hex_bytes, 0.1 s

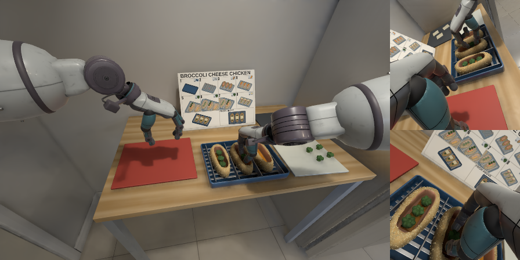R 194 441 407, 0 100 1, -17 -1 99, 9, tips 21 36 153, 24 77 155, 9 55 81. L -106 340 396, -1 100 -1, -90 -1 -43, 67, tips 22 -14 153, 30 -101 155, 6 -102 155. Base. Camera 1369, 0 61 79, 100 0 0

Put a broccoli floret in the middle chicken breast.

802800823800800800FFF8008008008008008008008008008008008008008008006E8800800800800800800800800800800800800
